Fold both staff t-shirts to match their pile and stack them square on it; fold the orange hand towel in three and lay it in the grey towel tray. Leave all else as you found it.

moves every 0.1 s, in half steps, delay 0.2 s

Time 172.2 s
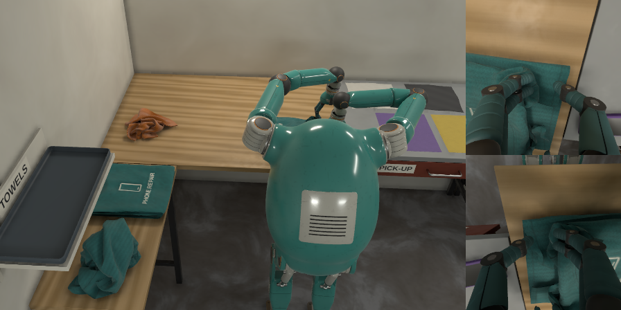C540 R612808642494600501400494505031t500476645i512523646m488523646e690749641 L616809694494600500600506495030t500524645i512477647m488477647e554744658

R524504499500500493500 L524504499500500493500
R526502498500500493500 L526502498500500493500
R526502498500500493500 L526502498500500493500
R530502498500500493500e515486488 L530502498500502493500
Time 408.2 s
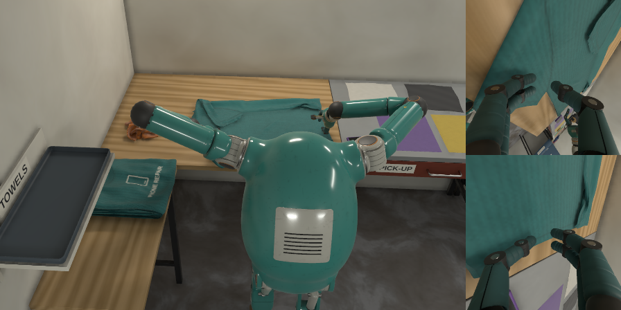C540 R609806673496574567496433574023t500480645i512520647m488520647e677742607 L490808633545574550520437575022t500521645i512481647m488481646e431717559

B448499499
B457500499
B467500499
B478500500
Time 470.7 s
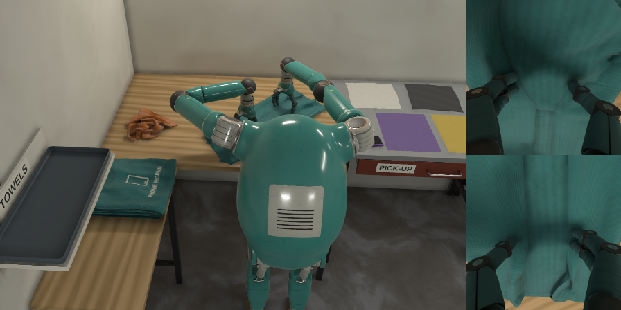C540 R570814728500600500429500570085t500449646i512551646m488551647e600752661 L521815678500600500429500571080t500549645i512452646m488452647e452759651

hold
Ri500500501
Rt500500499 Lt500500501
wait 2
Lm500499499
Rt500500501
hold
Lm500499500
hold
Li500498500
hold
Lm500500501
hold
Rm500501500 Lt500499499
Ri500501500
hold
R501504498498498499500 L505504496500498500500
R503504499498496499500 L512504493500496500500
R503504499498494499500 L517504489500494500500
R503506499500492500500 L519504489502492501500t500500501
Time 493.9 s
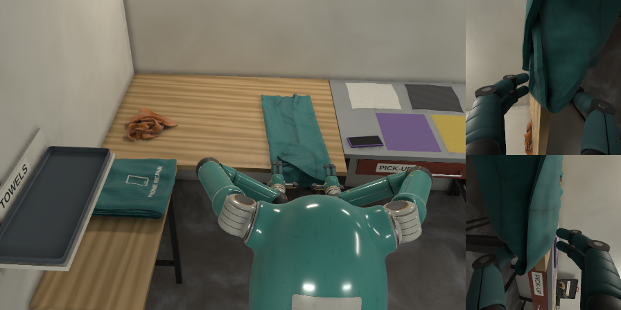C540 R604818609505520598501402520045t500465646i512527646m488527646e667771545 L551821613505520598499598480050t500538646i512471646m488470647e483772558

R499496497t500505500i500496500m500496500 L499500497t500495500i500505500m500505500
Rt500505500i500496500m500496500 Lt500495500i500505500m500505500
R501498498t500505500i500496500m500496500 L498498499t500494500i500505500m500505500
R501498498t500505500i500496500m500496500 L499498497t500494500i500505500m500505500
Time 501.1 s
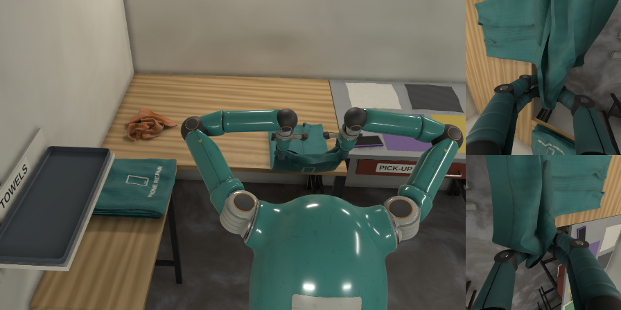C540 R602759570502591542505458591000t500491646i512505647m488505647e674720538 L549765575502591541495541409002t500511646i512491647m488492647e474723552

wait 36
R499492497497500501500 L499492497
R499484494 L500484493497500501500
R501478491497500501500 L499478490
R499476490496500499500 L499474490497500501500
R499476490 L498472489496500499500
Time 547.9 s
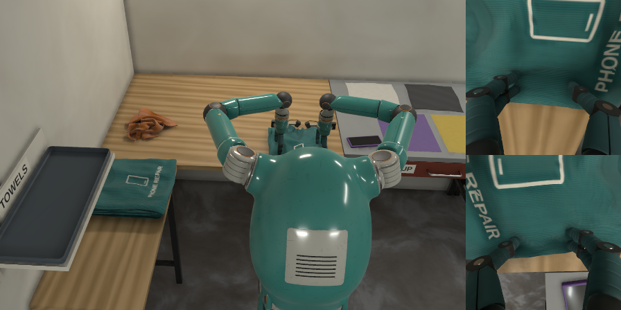C540 R602812645500600500505500600075t500453645i512546647m488546647e666747606 L557813647500600500495500400075t500547646i512455647m488454647e488752618

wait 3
R500502500 L500502500
L500504500
R500504500
L500504500
L500504500
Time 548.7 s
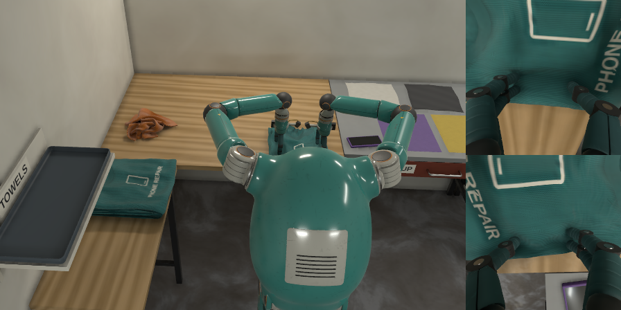C540 R602812645500600500505500600075t500453645i512546647m488546647e666747606 L557813647500600500495500400075t500547646i512455647m488454647e488752618

R500502500
L500504500t500500499
R500504500m500501500
Ri500501500
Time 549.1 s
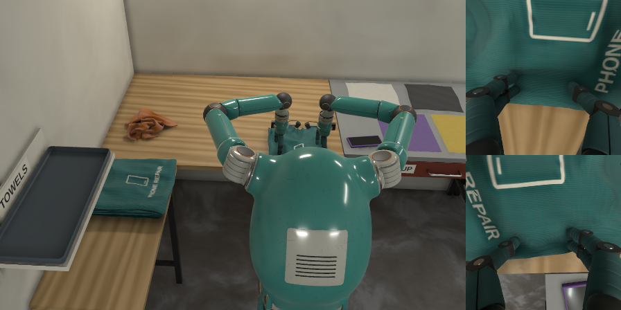C540 R602812645500600500505500600075t500453645i512546647m488546647e666747606 L557814647500600500495500400075t500547645i512455647m488454647e488753618

Rt500499501
hold
Lt500500501
Rt500499500
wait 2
R500502500 L500504500
R500504500
Rt500500499i500501499
hold
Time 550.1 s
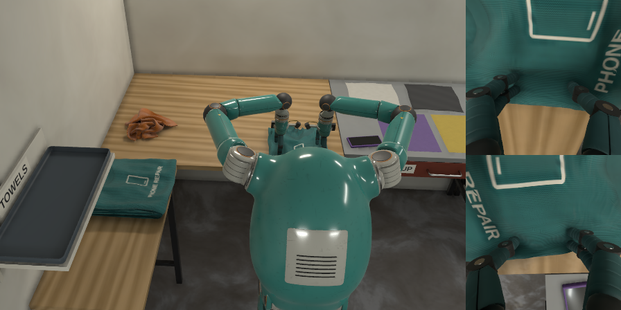C540 R602813644500600500505500600076t500452646i512546647m488546647e666748606 L557814647500600500495500400076t500547645i512454647m488454646e488753618

hold
R502504501i500501500 Li500499500
L500504500
hold
Ri500501501
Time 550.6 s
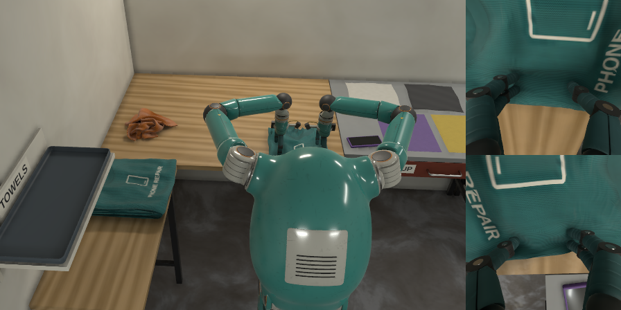C540 R602813644500600500505499600076t500453645i512546646m488546647e666748606 L557814647500600500495500400076t500547645i512454647m488454646e488753618

Rt500500501
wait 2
R500502500 L499504497m500500501
R499504497 L499504494
R500504493i500500501 L499504490
R501502491 L500504486
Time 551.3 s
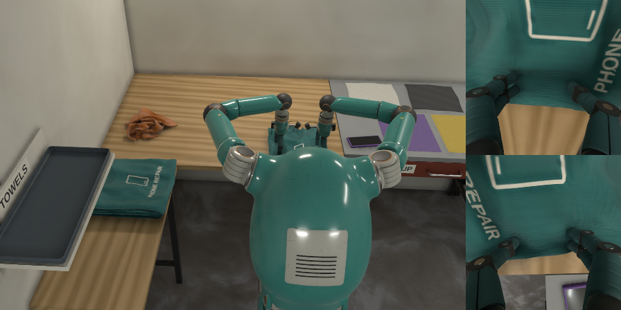C540 R602813644500600501505499600077t500453646i512547647m488547647e666748606 L557814646500600500495500400076t500546646i512453647m488453647e488753618

R499502490 L500504486m500499500
R498504492t500502500i500497500m500497500 L499504487t500497500i500503500m500502500
Rt500506499i500494499m500494500 L499504490t500495500i500505500m500504500
Rt500510499i500491499m500491500 Lt500496500
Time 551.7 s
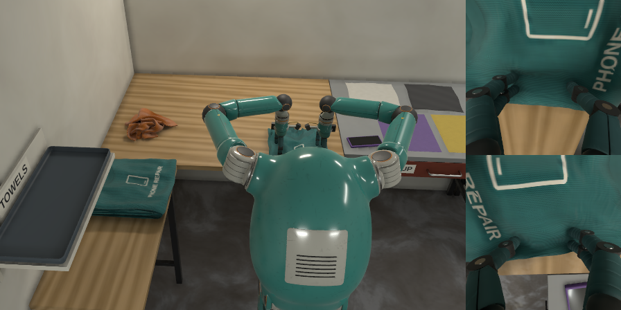C540 R602813643500600501505499600075t500454646i512547647m488547647e667748606 L557814644500600500495500400073t500544645i512454647m488452647e487753617

R501504498t500509499m500491500 Li500504500
Ri500494500 Li500503500m500504500
Ri500495500m500495500
R501502498m500496500
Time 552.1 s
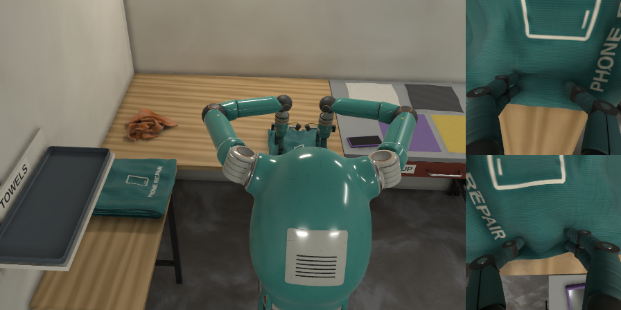C540 R602813642500600501505499600061t500462645i512541646m488540647e667748606 L557814643500600500495500400068t500542645i512457647m488455647e486753617

R500490500 L499492497
R500478500 L499478497
R502466501t500500501 L500468500
R500460500503500502500i500498500 L500462500504500501500i500501500
R500458500512500500500t500492501i500506500m500507500 L500458500513500499500t500504500i500498500m500499499
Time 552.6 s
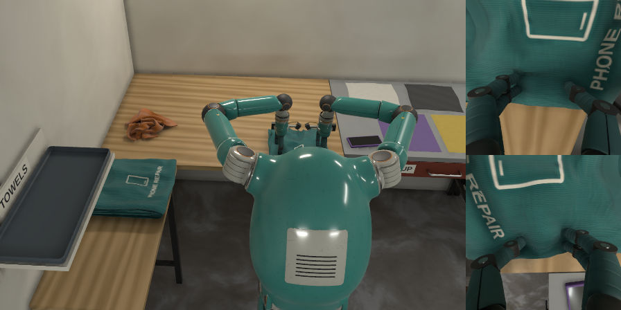C540 R602810642501600500505500600056t500464645i512538646m488537647e667746606 L557811643500600500495500400066t500541645i512459647m488457647e486751617

R499460497517500499500t500489500i500509500m500510500 L499460497518500498500t500506500i500495500m500496499
R499476497513500499500m500509500 L499474497514500500500
R500492500 Lm500497500
Rt500498500 L502500501500500500500
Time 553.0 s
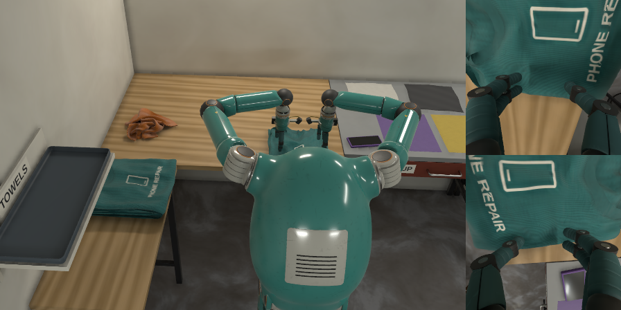C540 R602801642500600510505490599072t500455646i512544646m488544647e670742604 L556802643500599511495511401073t500546645i512455647m488455646e484747617

R500500500500500500500
hold
R500500500
R500500500 L500500500
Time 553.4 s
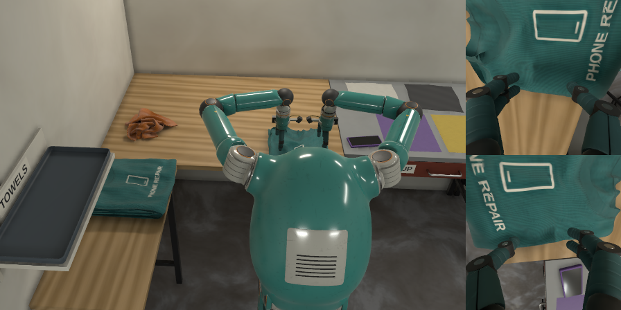C540 R602801642500599510505490599076t500453646i512546646m488546647e670742604 L557802643500599511495511401075t500547645i512454647m488454646e484747617

hold
B496500500
B486501500
B473502500
B460502499
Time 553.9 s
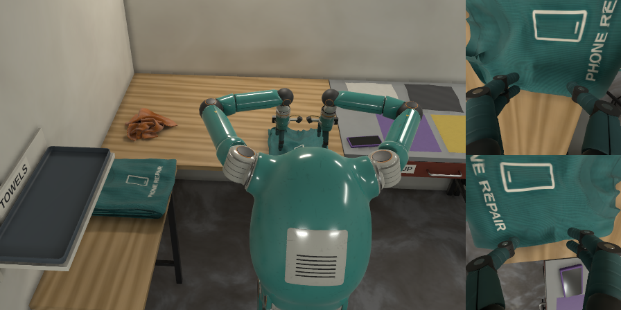C540 R602802641500600510505490599076t500453646i512546646m488546647e669742602 L556803642500599510495510401075t500547645i512454647m488454646e484747614

B449502499
B442503499
B438504499
B438504499
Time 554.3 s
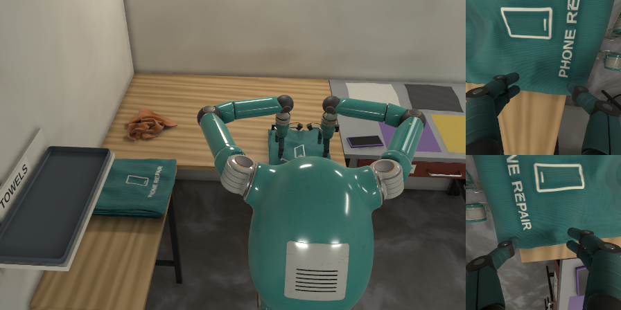C540 R600801620500599510505490599076t500453646i512546646m488546647e668742581 L555802621500599510494510401075t500547645i512454647m488454646e482747594

B441503500
B448502500
B457502499
B469502499
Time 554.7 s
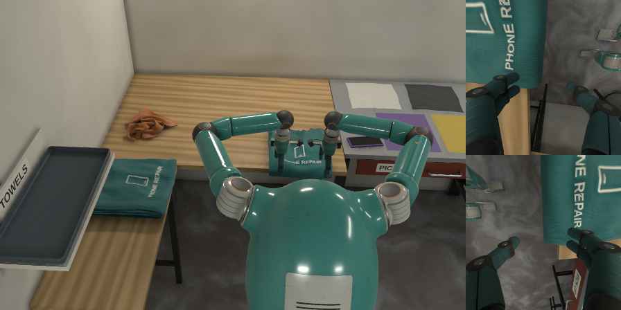C540 R598801596500599510505490599076t500453646i512546646m488546647e665742556 L552802597500599511494511401075t500547645i512454647m488454646e480747569

B482501500
hold
hold
hold
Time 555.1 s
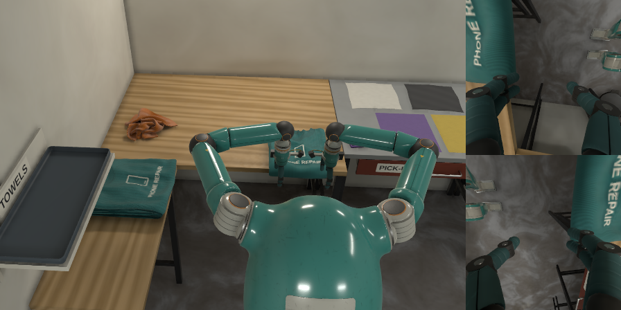C540 R596801584500599511506489599076t500453646i512546646m488546647e664742546 L551802585500599511494511401075t500547645i512454647m488454646e479747560

hold
hold
hold
hold
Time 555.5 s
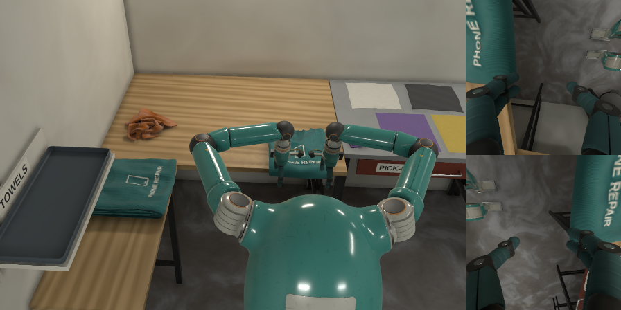C540 R597801585500599510506490599076t500453646i512546646m488546647e664742547 L551802586500599511494511401075t500547645i512454647m488454646e479747560

R500504500507500500500t500498500i500503500m500503500 L500504500507500500500t500503500i500498500m500498500
R501504498514500500500t500493500i500507500m500507500 L500504500514500500500t500507500i500493500m500493500
R504506498520500499500 L500506500518500498500t500507500
R504508498520500499500 L500508500521500497500
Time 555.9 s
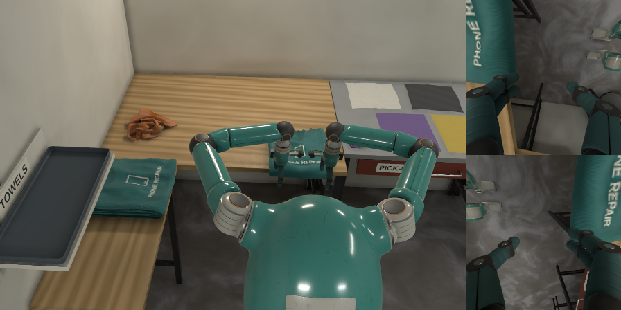C540 R597802585501599514505486599078t500452646i512547646m488547647e665742546 L551803586500599514494514401078t500548645i512453647m488453647e478747560

R503510499523500498500 L500510500523500498500
R503510499524500499500 L502510501524500499500
R504512498526500498500 L501512503524500499500
R504514501526500498500 L499514502527500499500
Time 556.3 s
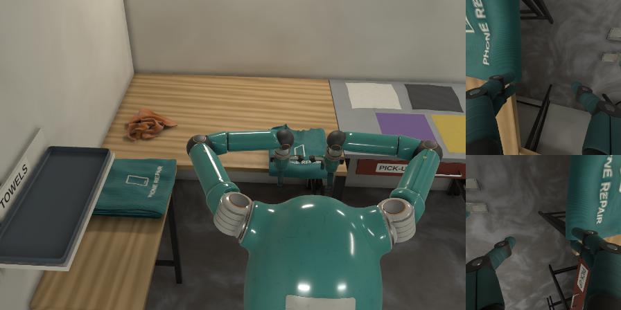C540 R597803586501595532505468595089t500446646i512552646m488552647e668743544 L551805587502595532494532405089t500554646i512448647m488447646e476748559

R502514501527500499500 L499516502528500497500
R503516499530500498500 L501518503528500497500
R504516501530498498500 L501518503530500498500
R503518502530498498500e503518499 L501518503532500499500e506518502
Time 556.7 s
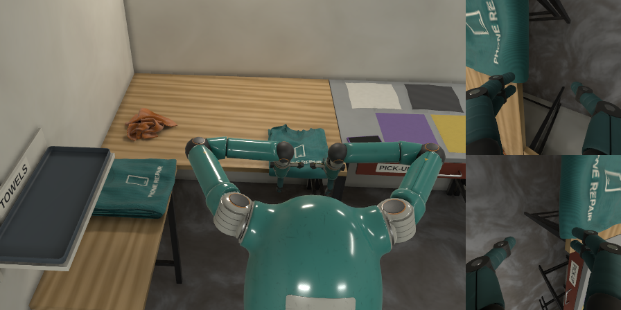C540 R598806586503588548505452587090t500446646i512552646m488552647e670746543 L551807588503587548495548413089t500554646i512447647m488447646e475751559

R505520503530500498500 L501520506532500499500e508520503
R505520503533500498500 L501522506530500498500
R504522505533500498500 L501524506531500497500
R503522507532500499500 L503524507533500498500
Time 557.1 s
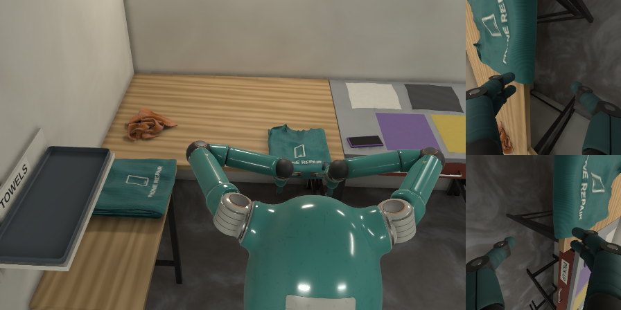C540 R599810587504572569504431572090t500446646i512553646m488552647e670751543 L551812589503572569496569428089t500554646i512447647m488447646e476756559

R503522507530500498500 L502524508532500499500
R503522507530500498500 L501524510530500498500e516534498
R503522509530500498500 L501524510528500497500
R501522510527500499500e487536501 L502522508527500499500
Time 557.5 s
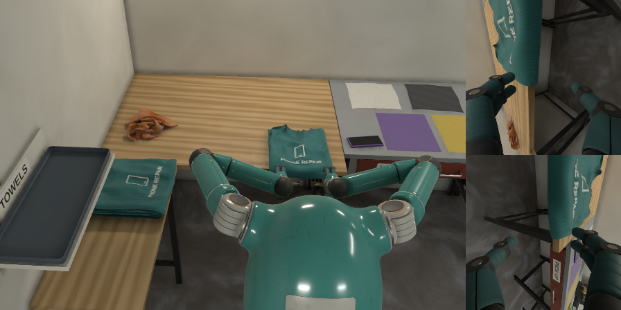C540 R600814589505554584503416554090t500446646i512553646m488552647e669761543 L552817592504554584497584446089t500554646i512447647m488447646e479765559

R501520510527500499500e487534501 L501520510527500499500
R500516512527500499500e488534500 L500518512527500499500
R501516510523500498500e491532499 L501518510523500498500
R501516510520500499500e488528500 L501518510520500499500
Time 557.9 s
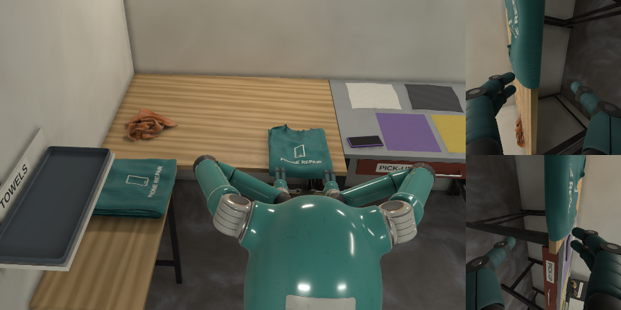C540 R600818591505538592502408538090t500446646i512553646m488552647e666769543 L552820594505539592498592461089t500554646i512447647m488447646e482772558

R502516511520500499500 L501516510520500499500
R500512512517500499500 L501512510517500499500
R501508506510500499500 L501510506510500499500
hold
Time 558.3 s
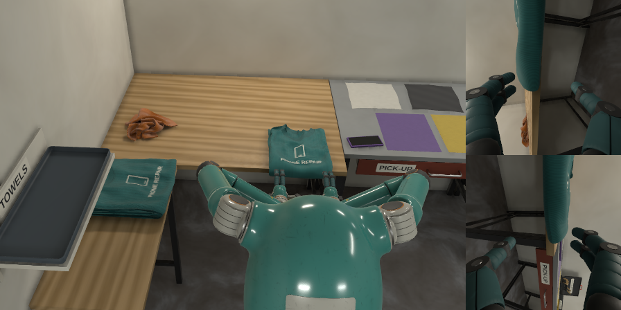C540 R601821594505523597501403523090t500446646i512553646m488552647e664774543 L552824596505523597499597477089t500554646i512447647m488447646e484777557

hold
hold
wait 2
L499498502
hold
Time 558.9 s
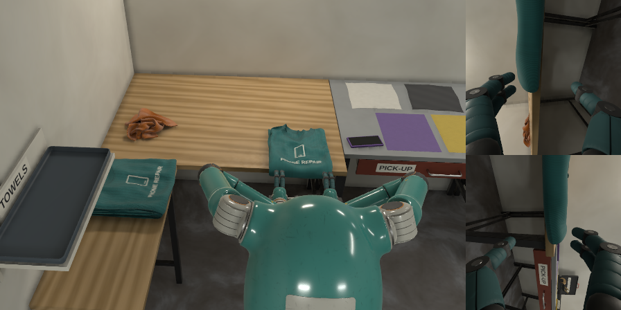C540 R601821594505521598501402521090t500446646i512553646m488552647e664775543 L552824597505521598499598479089t500554646i512447647m488447646e485778557

hold
hold
R500498512 L501498510
R502494523 L502496523
R501492532 L501494532e501484506
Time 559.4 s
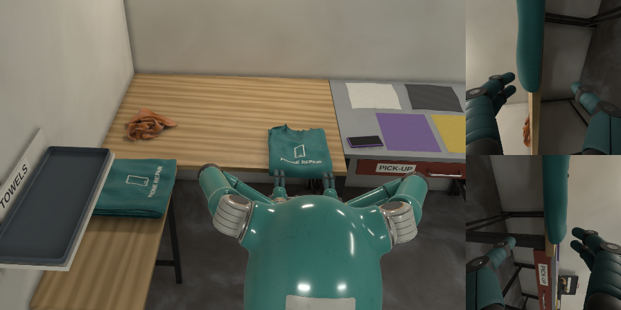C540 R601821595505521598501402521090t500446646i512553646m488552647e664775543 L552824597505521598499598479089t500554646i512447647m488447646e484777557

R501492534 L502494533
R502494537e497484508 L502494537
R504496538e497484508 L502496540
R502496537e497488505 L504496538
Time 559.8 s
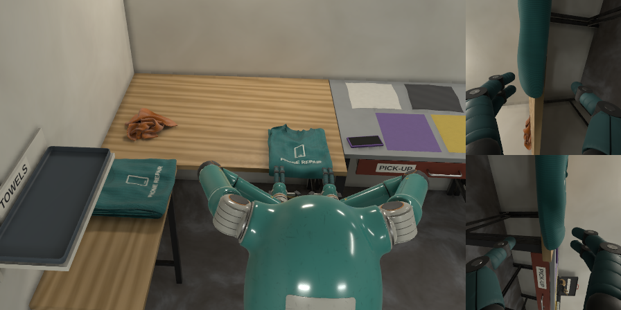C540 R601819602505521598501402521090t500446646i512553646m488552647e664772544 L552823605505521598499598479089t500554646i512447647m488447646e484775558

R502496537e498490503 L503496535
R501496532e497492505 L502498533
R501498524 L501500527
R500498514 L500500514
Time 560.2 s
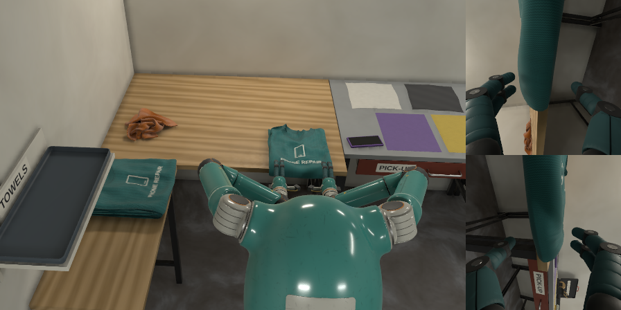C540 R601818610505521598501402521090t500446646i512553646m488552647e663770545 L553822613505521598499598479089t500554646i512447647m488447646e485773559

hold
L500500500
hold
Rt500506500i500495500m500496500 Lt500492500i500504500m500505500
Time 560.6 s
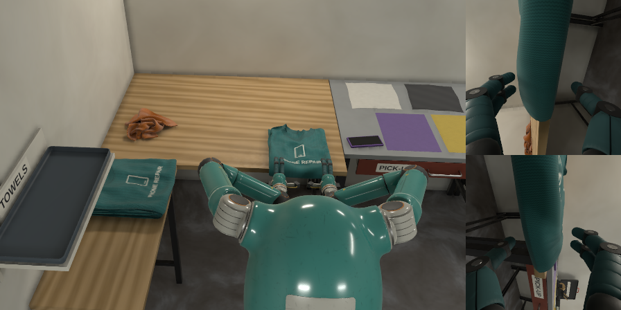C540 R601818612505521598501402521090t500446646i512553646m488552647e663770545 L553822615505521598499598479089t500554646i512447647m488447646e485772559

R501502498501498498500t500507500m500495500 L500500500502500501500t500491500i500505500
R502502497t500506500i500494500m500495500 Lt500493500m500505500
R502500497t500502500i500494500m500495500 L499500497t500499500i500505500m500505500
Ri500495500m500495500 Li500505500m500505500
R498498499t500501500i500495500m500495500 L499498497i500505500m500505500
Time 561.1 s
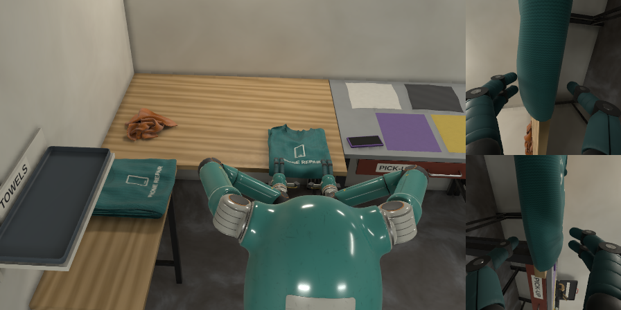C540 R602818611505521598500402521078t500452646i512547646m488547647e663770545 L553822614505520598499598480077t500546646i512452647m488452646e485773559

R498498499t500502500i500495500m500495500 Lt500498500i500505500m500505500
Rt500504500i500495500m500495500 Lt500497500i500505500m500505500
R501498498t500504500i500495500m500495500 L501498498t500496500i500505500m500505500
R501498498t500504500i500495500m500495500 Lt500497500i500505500m500505500
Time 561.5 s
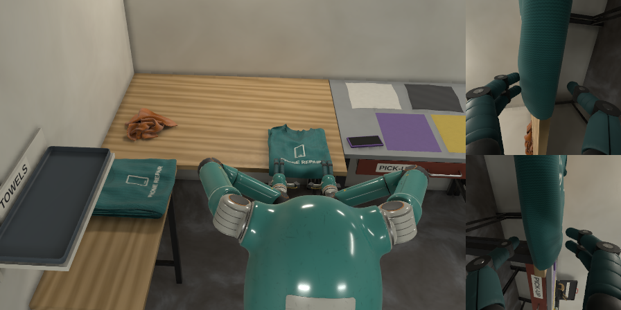C540 R601818611505521598500402521072t500453646i512542646m488543647e663770545 L553822614505520598499598480072t500547646i512457647m488457646e485773559

Rt500505500i500495500m500495500 Lt500496500i500505500m500505500
R498498499t500505500i500495500m500495500 L500498500t500495500i500505500m500505500
R499498497t500505500i500495500m500495500 L498498499t500495500i500505500m500505500
Rt500505500i500495500m500495500 L498498499t500495500i500505500m500505500
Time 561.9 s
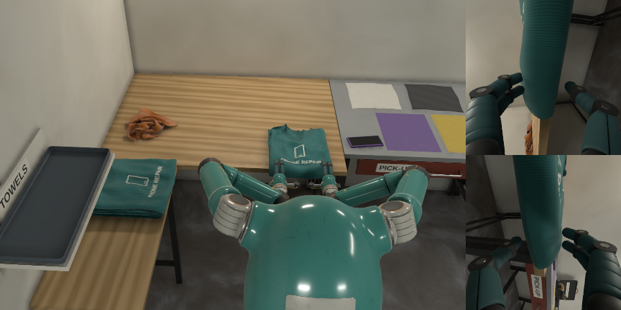C540 R601818611505521598500402521062t500458646i512536646m488537647e664769545 L553821614505520598499598480062t500542646i512463647m488463646e485773559

Rt500505500i500495500m500495500 L499498497t500495500i500505500m500505500
R501500498t500505500i500495500m500495500 Lt500495500i500505500m500505500
R501498498t500505500i500495500m500495500 Lt500495500i500505500m500505500
Rt500505500i500495500m500495500 Lt500495500i500505500m500505500
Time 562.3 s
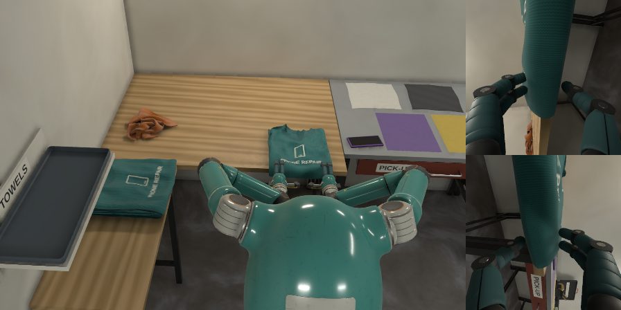C540 R601817610505521598500402521050t500464646i512531646m488532647e664769545 L553821613505520598499598480051t500537646i512468647m488468647e485772559

R500498500t500505500i500495500m500495500 L501498498t500495500i500505500m500505500
Rt500505500i500495500m500495500 L499498497t500495500i500505500m500505500
R499498497t500505500i500495500m500495500 Lt500495500i500505500m500505500
Rt500505500i500495500m500495500 Lt500495500i500505500m500505500
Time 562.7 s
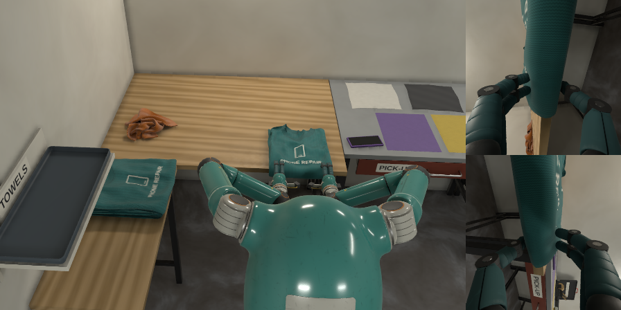C540 R601817610505521598500402521039t500469646i512525646m488526647e664769545 L553821613505520598499598480040t500531646i512473647m488473647e485772559

Rt500505500i500495500m500495500 L501500498t500495500i500505500m500505500
R501498498t500505500i500495500m500495500 L501498498t500495500i500506500m500505500
Rt500505500i500495500m500495500 L499498497t500495500i500506500m500505500
Rt500505500i500495500m500495500 Lt500495500i500506500m500505500
